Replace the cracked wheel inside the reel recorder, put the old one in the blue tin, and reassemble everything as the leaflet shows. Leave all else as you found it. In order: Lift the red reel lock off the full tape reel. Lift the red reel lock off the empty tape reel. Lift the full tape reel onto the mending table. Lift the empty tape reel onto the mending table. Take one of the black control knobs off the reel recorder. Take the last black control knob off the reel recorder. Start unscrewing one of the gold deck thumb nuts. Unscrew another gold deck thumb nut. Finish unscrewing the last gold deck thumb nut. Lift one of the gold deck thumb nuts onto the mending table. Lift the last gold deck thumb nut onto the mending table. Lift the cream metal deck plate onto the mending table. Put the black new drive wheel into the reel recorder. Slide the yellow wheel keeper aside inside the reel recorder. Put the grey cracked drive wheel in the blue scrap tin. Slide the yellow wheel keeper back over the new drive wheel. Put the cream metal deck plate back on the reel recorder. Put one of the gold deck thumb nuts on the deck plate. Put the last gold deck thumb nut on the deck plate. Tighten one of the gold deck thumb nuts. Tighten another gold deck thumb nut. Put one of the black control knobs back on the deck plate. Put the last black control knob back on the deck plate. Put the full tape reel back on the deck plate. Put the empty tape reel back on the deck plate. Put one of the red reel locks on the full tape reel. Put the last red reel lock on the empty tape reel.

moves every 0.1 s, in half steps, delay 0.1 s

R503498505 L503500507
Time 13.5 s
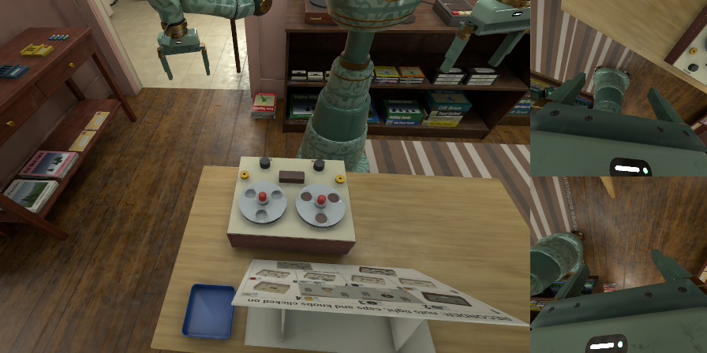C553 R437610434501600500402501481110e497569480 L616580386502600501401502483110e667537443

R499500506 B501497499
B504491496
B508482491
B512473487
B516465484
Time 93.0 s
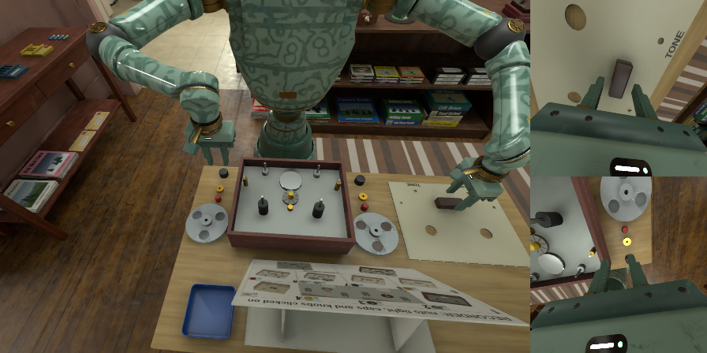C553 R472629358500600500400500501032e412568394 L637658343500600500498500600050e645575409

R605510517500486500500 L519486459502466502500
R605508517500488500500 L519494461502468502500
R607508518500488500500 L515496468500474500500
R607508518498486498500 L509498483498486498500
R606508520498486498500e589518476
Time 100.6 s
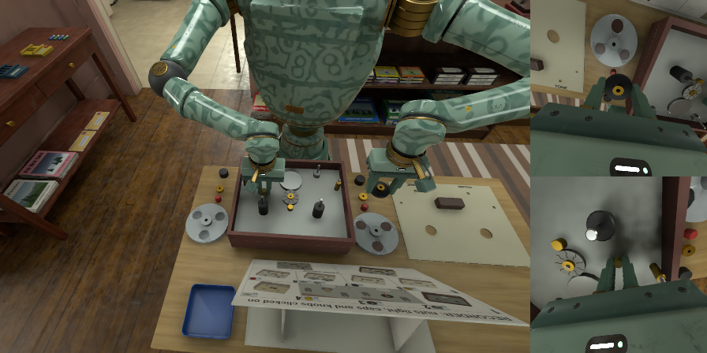C553 R497653349500600500400500507014e441585384 L570633335500600500400500507045e643567348

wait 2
R501508494 L501508496
R502510490 L501510494
R502512488 L499510492
hold
L501506494500500500500
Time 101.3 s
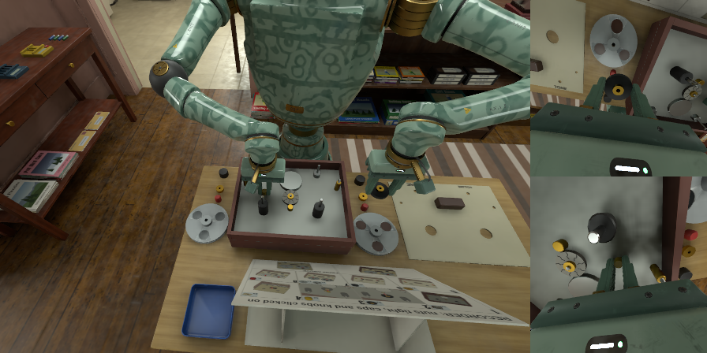C553 R497653348500600500400500507014e442585384 L570633335500600501400500507045e642567348

hold
hold
R503504496
hold
hold
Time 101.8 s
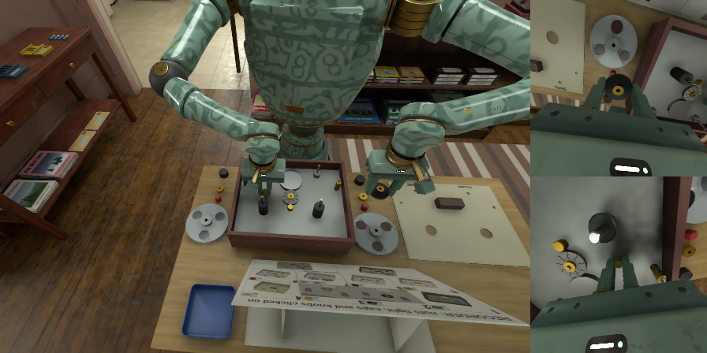C553 R497653348500600500400500507014e442585384 L570634334500600500400500507045e642567348

hold
R501504494
R501504494500500500518
hold
hold
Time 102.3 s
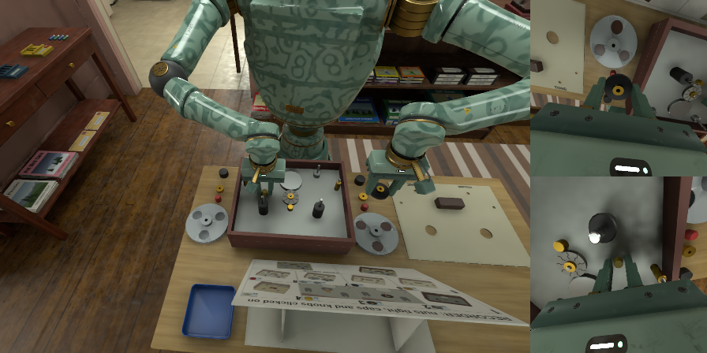C553 R497653348500600500400500507032e442585384 L570633334500600500400500507045e642567348

R501504494
R501496494
R501482492
R510472489500500500532
R529466485
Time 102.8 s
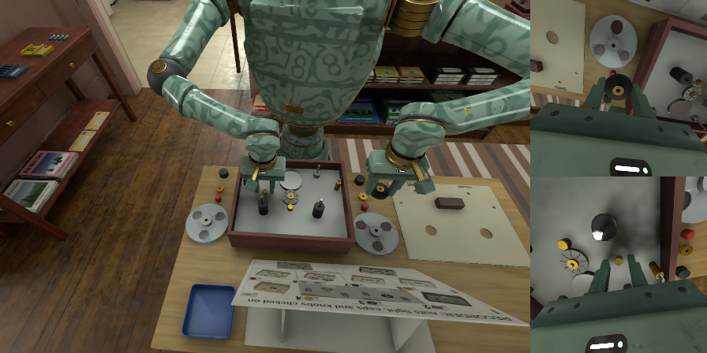C553 R498649348500600500400500507032e442583383 L570633335500600500400500507045e642567348

R554472479
R574488470
R574500470
R559504475
R537504482
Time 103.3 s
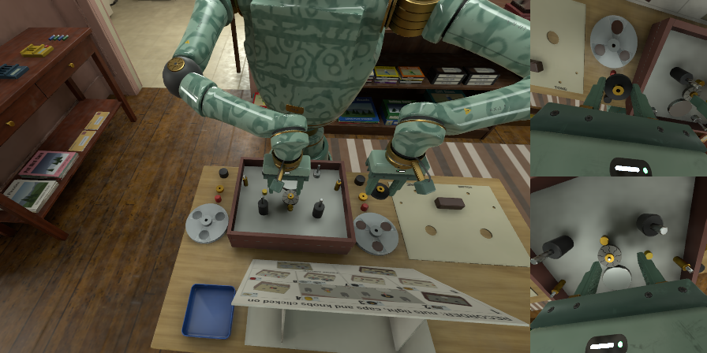C553 R514644342500600500400500507064e457580376 L570633334500600500400500507045e642567348

hold
R505506493
hold
hold
R501518494
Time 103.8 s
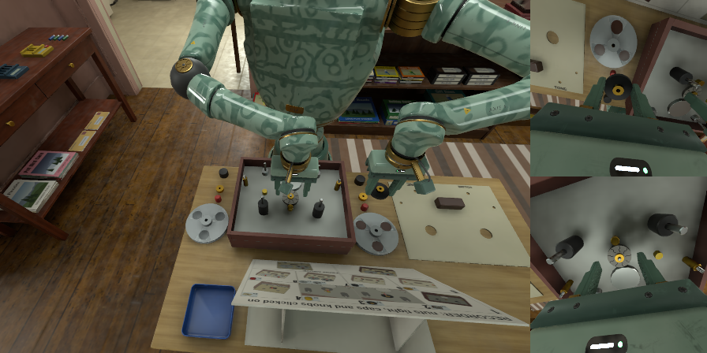C553 R516644342500600500400500507064e459580376 L570633335500600500400500507045e642567348

R501532496500500502500
R503538496
R503536496
R501530496
R501518494
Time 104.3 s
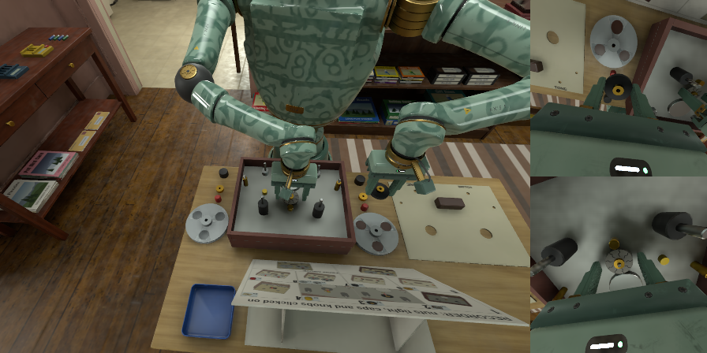C553 R516652342500600500400500507064e460585377 L570633335500600500400500507045e642567348

R503510492
hold
hold
R501504494500500500467
hold
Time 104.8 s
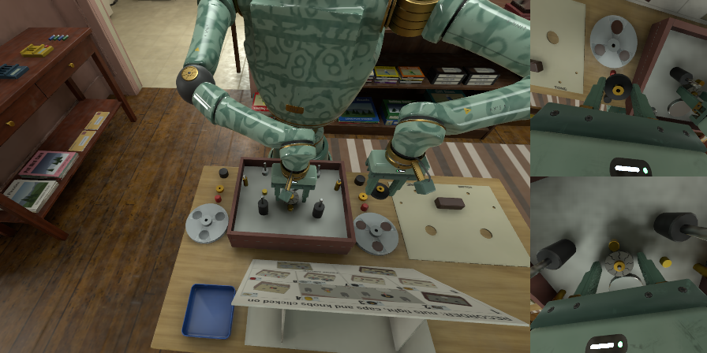C553 R516653342500600500400500507064e460585377 L570633335500600500400500507045e642567348

hold
hold
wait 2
R503488494 L481504495502508500500
R501470494 L457502493502516500500
R493454493 L434498493500524500500
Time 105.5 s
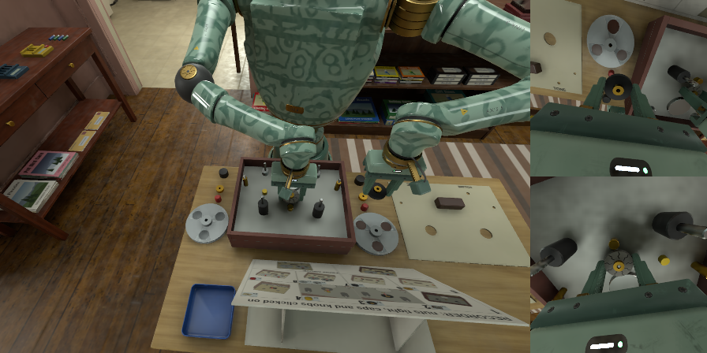C553 R516649342500600499400500507047e459583377 L565633334500600501401500513045e638568345

R479448492 L418498492500530500500
R448460493 L410496493500534502500
R416478494 L408496493500534502500
R398492493e385492548 L408496493500534500500
R394498492e387498556 L408496493500534500500
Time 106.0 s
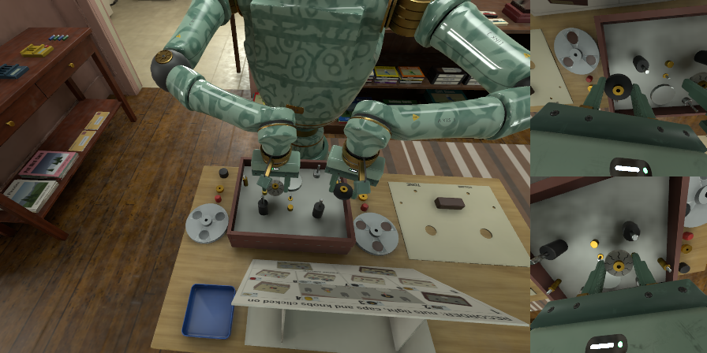C553 R499639342500600499400500507047e444577380 L541631333500600500409500542045e617572332

R393502494 L410496493500534502500
R393504494 L414496494500532502500
R393504494 L430498494500526502500
R393504494 L448500495500518502500
R394502492 L474502496500510502500
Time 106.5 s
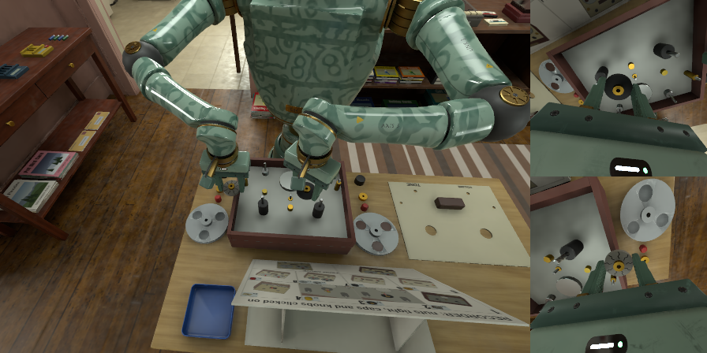C553 R472639342500600500400500507047e428576389 L522630332500600500423500564045e599573328

R394502492 L492502497
R393502494
R393504494 L501504496
R391504494
R391504494
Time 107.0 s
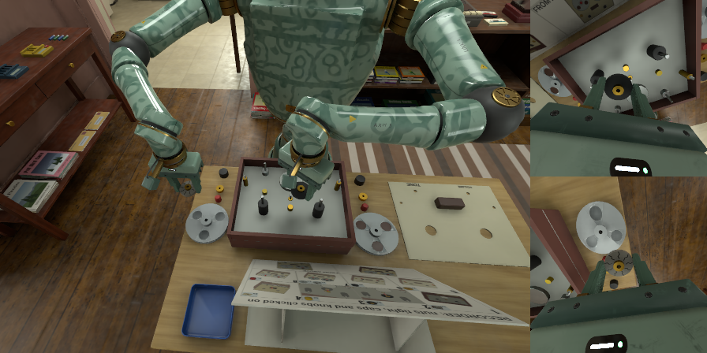C553 R440639341500600500400500507047e414575403 L520629332499600500425500566045e596573327

R393504494
R393506494
R393516494
R398528493
R410550493
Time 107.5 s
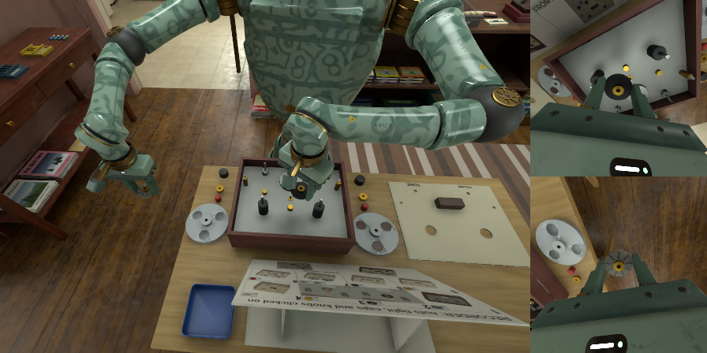C553 R413641341500600500400500507047e411575408 L520629332499600500425500566045e596573327

R426568496
R454568494500500502500
R481558495
R497536495
hold
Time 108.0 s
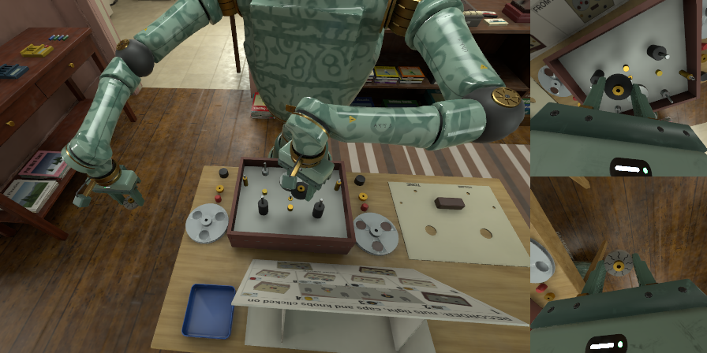C553 R399656341500600500400500507047e415582405 L520629332500600500425500566045e596573327

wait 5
R501502496
hold
hold
hold
B500499503
B501497512
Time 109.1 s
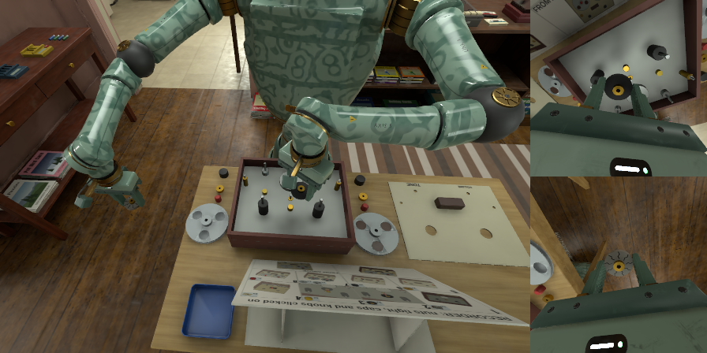C553 R400656340500600500400500507047e415582405 L520629332500600500425500566045e596573328

B502494524
B503491536
B504489547
B505486557
B506484566
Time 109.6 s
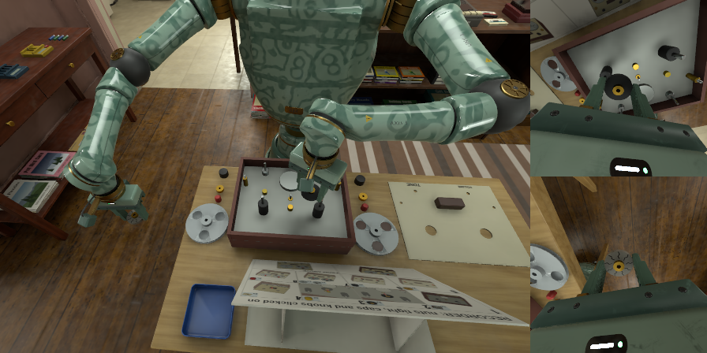C553 R409656324500600500400500494047e416582387 L529629331500600500417500556045e607573338

B507483572
B507483574
R503502496 B507482575
B507482575
B507484571
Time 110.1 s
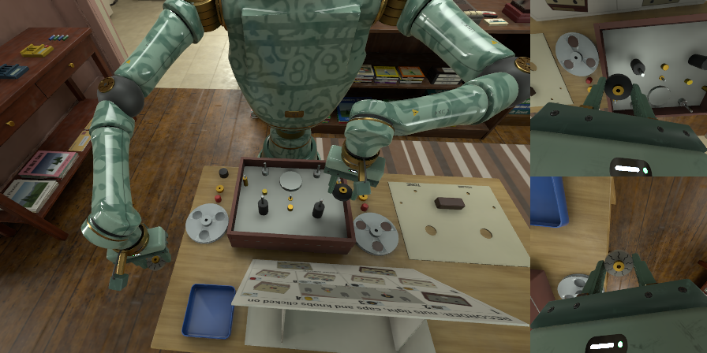C553 R436656292500600500406499467047e425582355 L549630332499600500405499531045e622573360

B506486565
B505487557
B505489548
B504493537
B502496524
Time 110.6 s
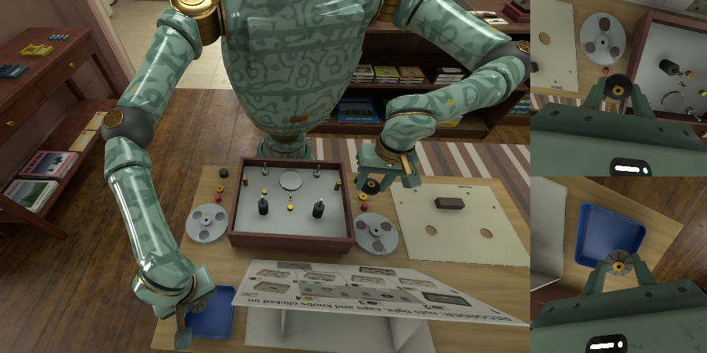C553 R463656273499600500415499447047e434582335 L565630336499600500400499509045e627572376

B501498511
hold
hold
hold
hold
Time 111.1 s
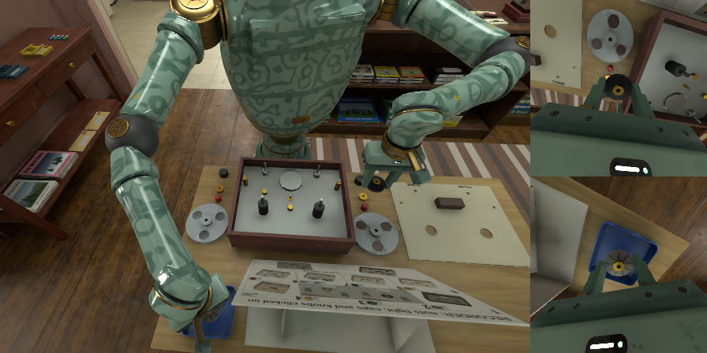C553 R467656271500600500417500445047e436582333 L567630337500600500400500506045e628572378

hold
hold
R500482500 L478500500
R500468502 L451498500
R493476505 L425498502
R490496509 L406500503
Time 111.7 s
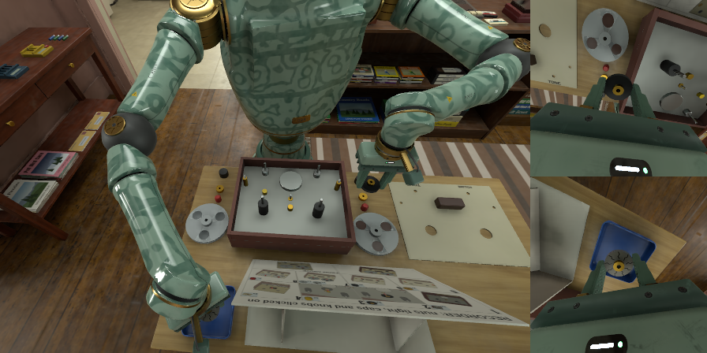C553 R467652271500600499417500445047e433580334 L560630337500600500400500506045e621571372

R493516507 L396498501
R495526503 L395498499e415504460
R498520502 L397500499
L396504501
L400516502
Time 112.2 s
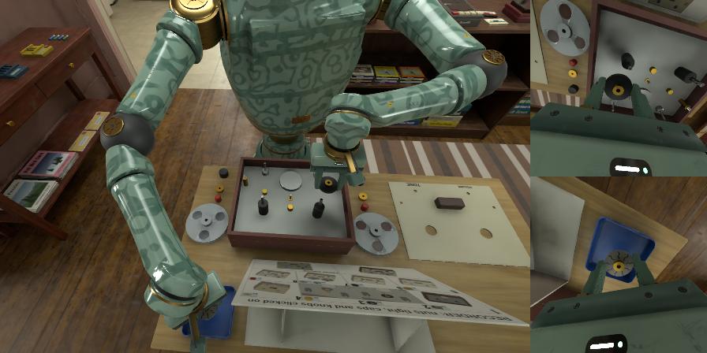C553 R465656272500600500417500445047e433582334 L532630337500600500400500506045e597571361

L413530502500502500500
L441540500
L471540501500500502500
L492526501
hold
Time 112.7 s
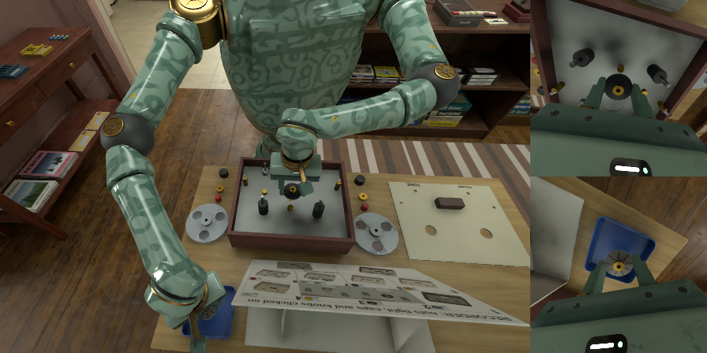C553 R465656272500600500417500445047e433582334 L515639337500600500400500507045e583577360

hold
hold
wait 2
R500496502 L501496504
R499494504 L501494504
hold
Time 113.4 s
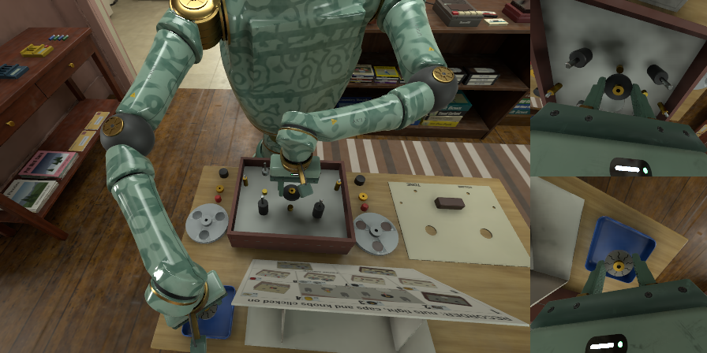C553 R465656272500600500417500445047e433582334 L515639337500600500400500507045e584576360

L500498502
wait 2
R500512500 L499506518e506512503
R500526498 L499516530
R502538498 L500532524
R500542498 L502542514
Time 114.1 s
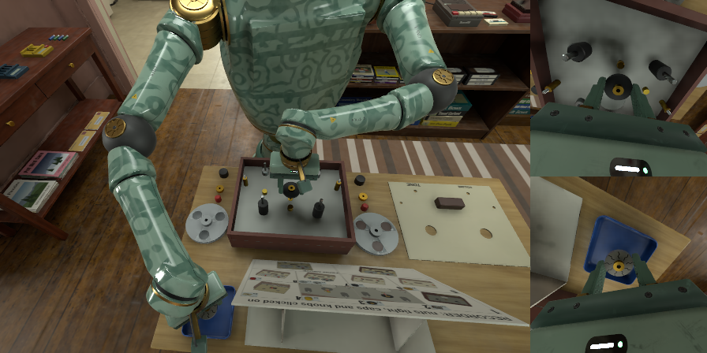C553 R465660272500600500417500445047e435584334 L515641341500600500400500507045e584580361

R500536500 L501536506
R500522500 L502524502
R500514500 L500514502
R500510500 L500510500
L500508500
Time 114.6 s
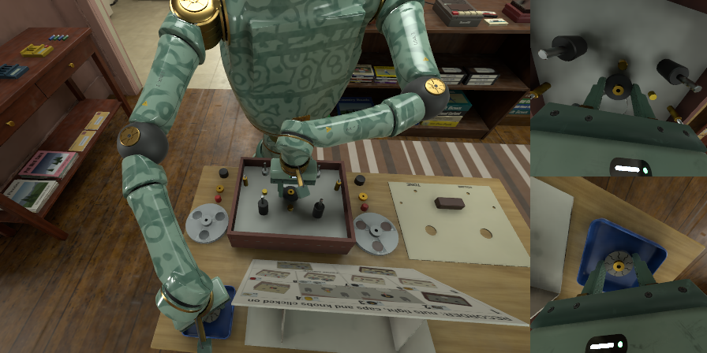C553 R465668272500600500417500445047e439587334 L515649343500600500400500507045e584584363

hold
hold
L502502498
L503498496
hold
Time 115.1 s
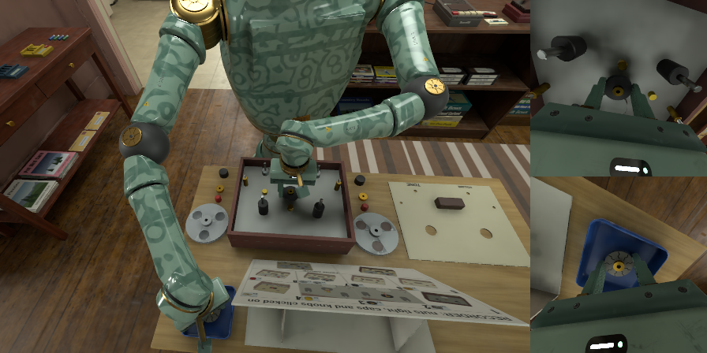C553 R465668272500600500417500445047e439587334 L515649342500600500400500507043e584584363

L500500500
L500504500
L500506500
hold
hold
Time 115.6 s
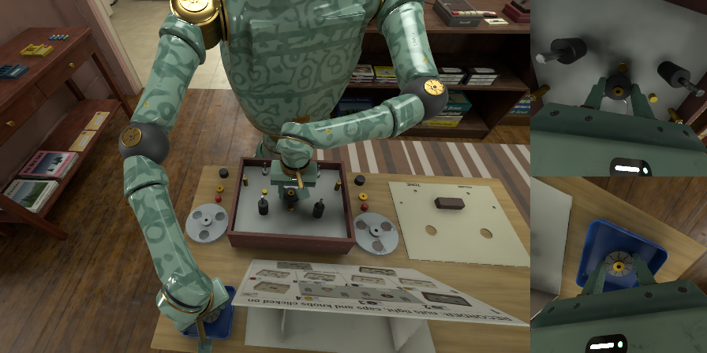C553 R465668272500600500417500445047e439587334 L515650342500600500400500507043e584584363

hold
L500508502
L500518500
L500518500
L500512502
hold
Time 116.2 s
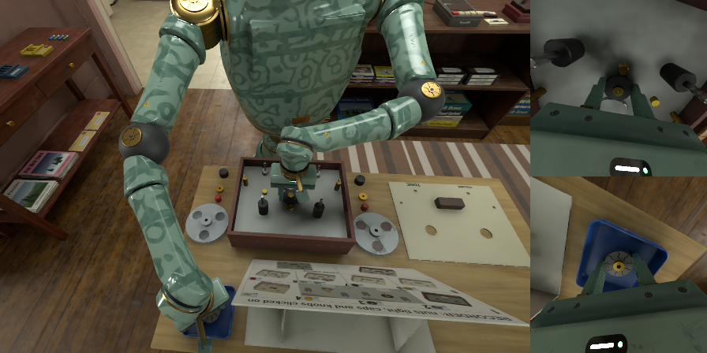C553 R465668272500600500417500445047e439587334 L515653342500600500400500507043e584586364

hold
hold
R500500502500500500511 L502500502500500500521
hold
L500500502
hold
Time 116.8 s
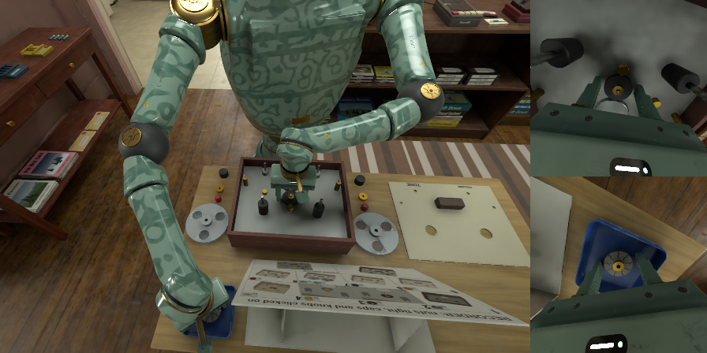C553 R465668272500600500417500445058e439587334 L516654342500600500400500507064e584586364

R500488500 L500486500
R500462500 L500464500
R500430500500506500474 L512442500500510500486
R500404502500512500500 L531424499500524500500
R500390502500516500500 L556428495500532500500
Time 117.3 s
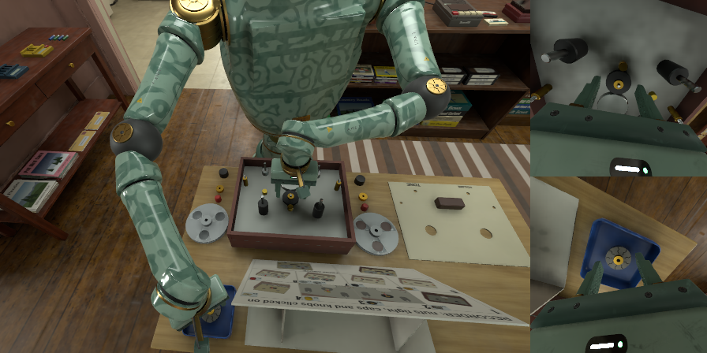C553 R465657272500600500415500447032e432582334 L517644342500600500401500512050e588579362

R500386500500516500500e472442495 L583448491500534500500e575476511
R502386502502516500500e479440494 L599470490500534500500e585492522
R505386509502516500500 L605486489500536498500e586500529
R514396527502516500500 L605494489500536498500e583506536
R526412551502516498500 L605498489500534498500
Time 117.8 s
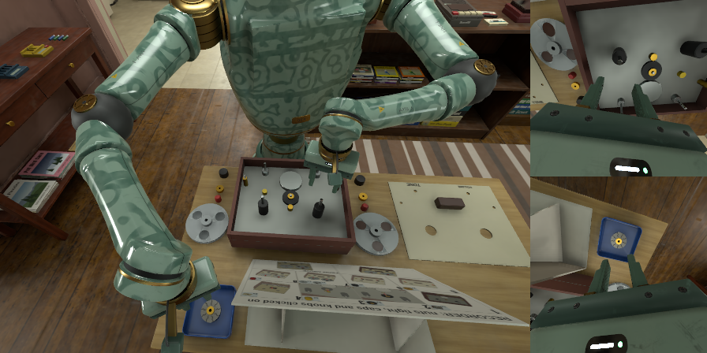C553 R466627273500600499408499460032e425567334 L541634339499600499410500544050e611577368

R538434573502516498500 L607500489500534498500
R548458589502518500500 L607502489500534498500
R553478598502518500500 L605500489500534498500
R552490602502516500500 L603500489500534498500
R552498602502516498500 L591500491500530498500
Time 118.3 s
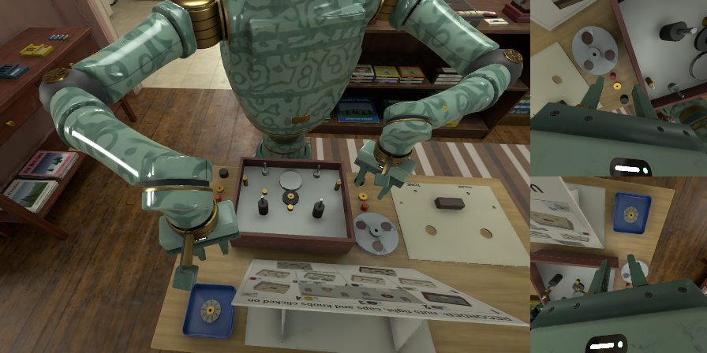C553 R478614295500600499403499475032e418560337 L570634336500600500429500570050e629578381

R554502602502516498500 L570498493500524500500
R554508602502516500500 L545498495500514500500
R554514600502516500500 L518500499500506498500
R553526598502516498500
R549540593502516498500
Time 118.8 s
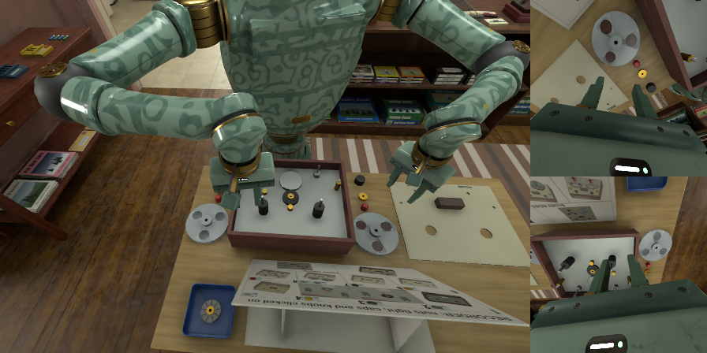C553 R492616322499600499400499490032e421559335 L583634335500600500441499581050e634577386

R545558583502516498500
R538578567502516498500
R525582547502514498500
R510570524500512498500
R503548509500508500500
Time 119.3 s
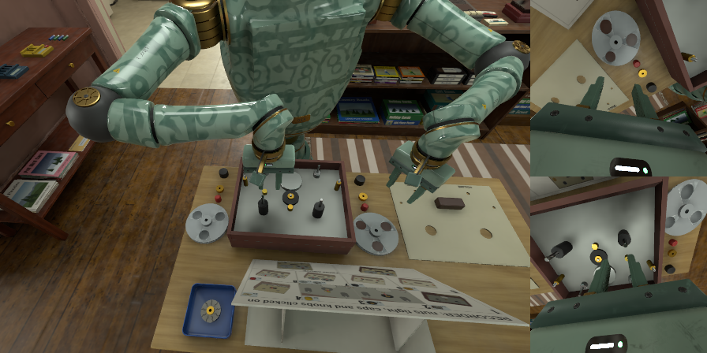C553 R501634339500600500400500504032e430570332 L583634334500600500440500580050e634577386

R501520504
hold
hold
hold
hold
R500486500
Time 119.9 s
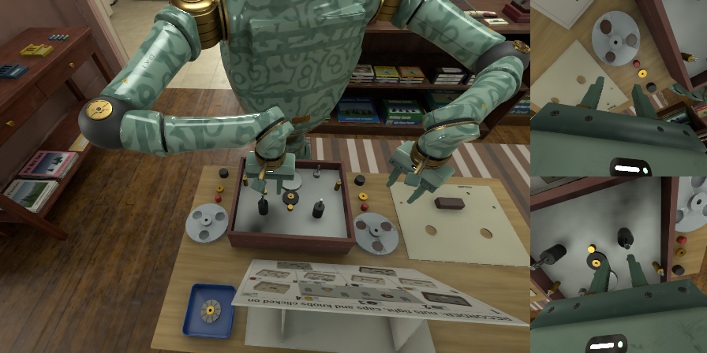C553 R502639340500600500400500507032e430572332 L583634334500600500440500580050e634577386

R500474500
R500478502
hold
hold
hold
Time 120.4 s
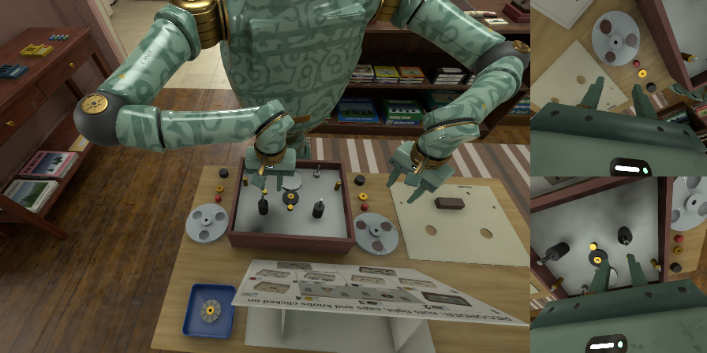C553 R502635340500600500400500507032e430569332 L583634334500600500440500580050e634577386

R500500500 B496499500
B486497500
B477495500
L497494506498500500500 B477494500
B487497500
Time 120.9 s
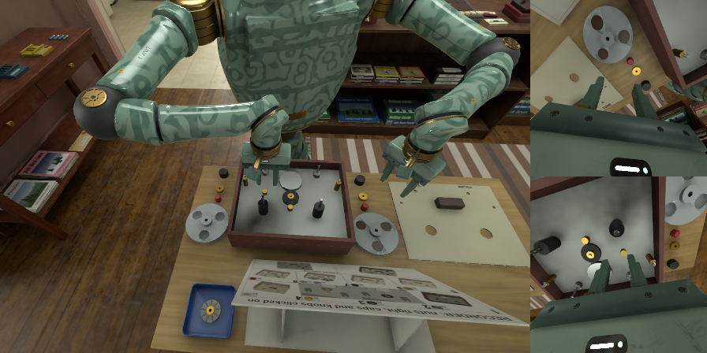C553 R497635348500600500400500507032e426569339 L579634342500600500441500580050e630577393

L503504496
hold
L502500500
hold
hold
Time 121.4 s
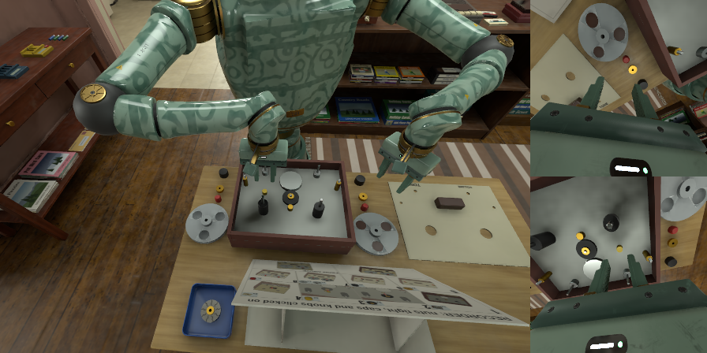C553 R497635348500600500400500507032e426569340 L579634343500600500440500580050e630577394

hold
R500526500
R498552502
R498570502
R500574500
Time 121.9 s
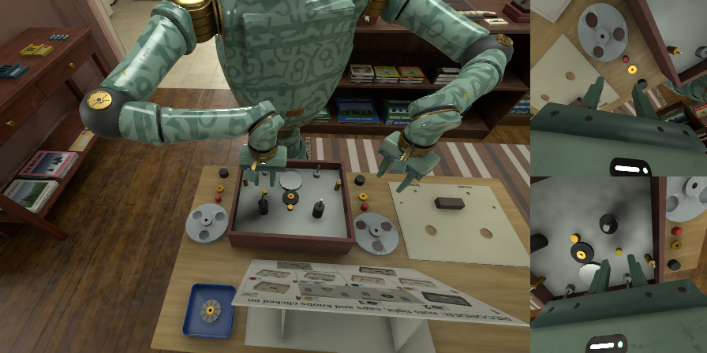C553 R497645348499600500400499507032e426575341 L579634342500600500440500580050e630577394

R500556500
R500530500
hold
R500502502
hold
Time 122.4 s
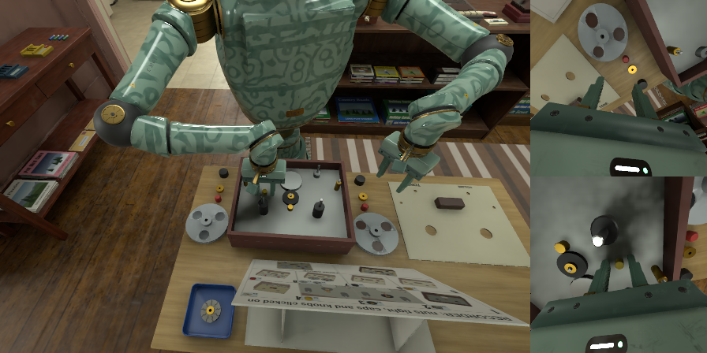C553 R497653348500600500400500507032e427580342 L579634342500600500440500580050e630577394

R500498500500500500468
R500498500
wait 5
R498500502
hold
R498500502
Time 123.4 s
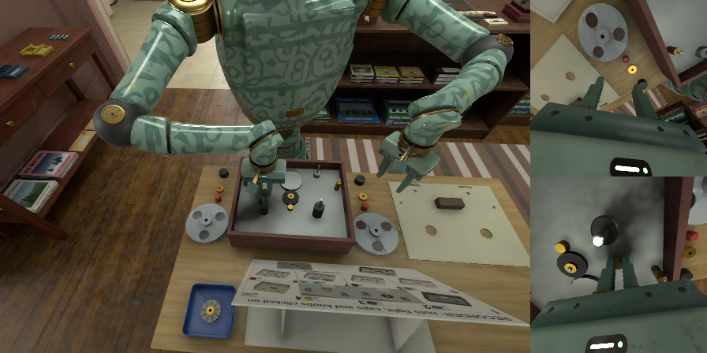C553 R497653348500600500400500507014e427580343 L579634342500600500440500580050e630578394

hold
hold
R500482500
R504464499
R521454493
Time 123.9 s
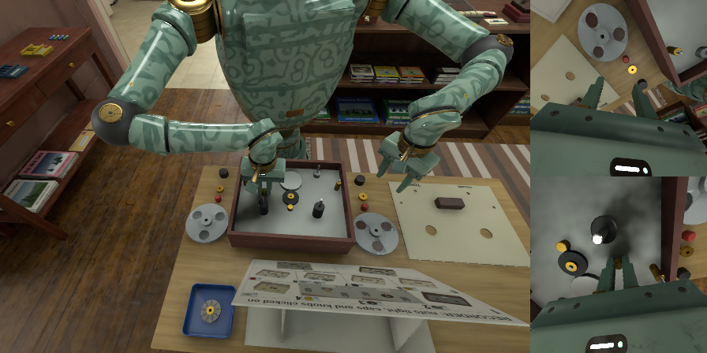C553 R497649348500600500400500507014e427578342 L579634342500600500440500580050e630578394

R543452485
R565466474
R576484470
R563494474
R543496483
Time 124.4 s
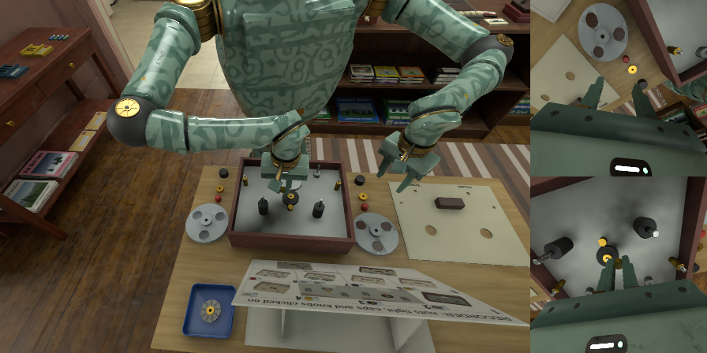C553 R513642341499600501400499507014e442574336 L579634342500600500440500580050e630577394

R524498492
hold
R500500500
hold
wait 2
R498498510
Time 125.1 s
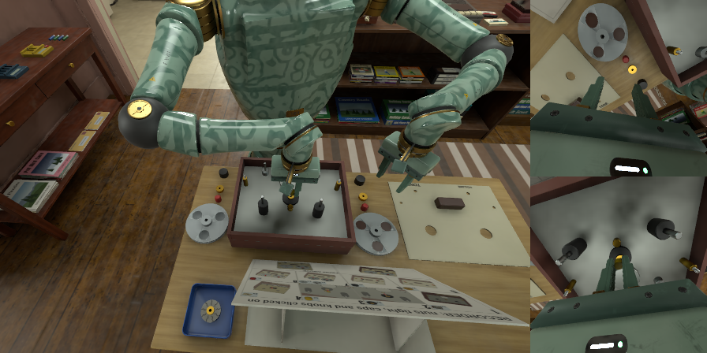C553 R516642340500600500400500507014e445574335 L579634342500600500440500580050e630578394

R497498516
R498512514
R499526508
R499526504
R500518500
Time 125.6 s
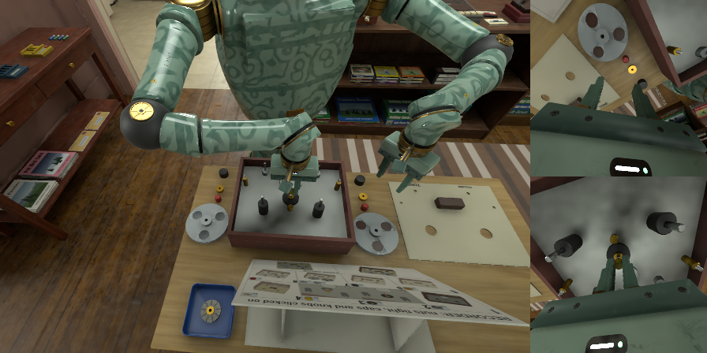C553 R516646343499600500400499507014e445577336 L579634342500600500440500580050e630578394

R500514502
R500510500
hold
hold
R500500502
